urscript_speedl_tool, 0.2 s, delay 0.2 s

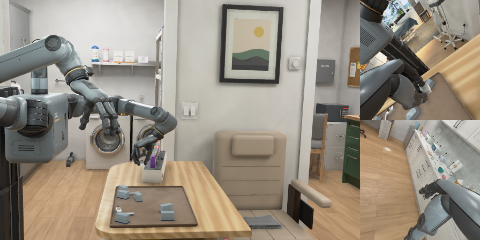R -222 164 1044, 0 100 1, 86 0 -51, 96, tips 17 -13 122, 29 106 123, 6 107 125, -18 107 121. L -163 420 1707, -4 100 -1, 99 4 14, 12, tips 16 -32 124, 25 -61 125, 6 -61 124, -13 -41 58. Base. Camera 1424, 0 13 99, 100 -3 0

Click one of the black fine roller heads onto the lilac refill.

speedl(in_tool([0.000, 0.000, 0.000, 0.00, 0.00, 0.00]), a=5) # right
rq_move(0) # right
set_thumb([0.000, 0.000, 0.000]) # right
set_index([0.000, 0.000, 0.000]) # right
set_middle([0.000, 0.000, 0.000]) # right
set_ring([0.000, 0.000, 0.000]) # right
speedl(in_tool([0.265, 0.072, -0.050, 0.01, 0.00, 0.22]), a=5) # left
rq_move(254) # left
set_thumb([0.000, 0.000, 0.000]) # left
set_index([0.000, 0.000, 0.000]) # left
set_middle([0.000, 0.000, 0.000]) # left
set_ring([-0.001, -0.006, -0.005]) # left
set_base([0.000, 0.000, 0.00])
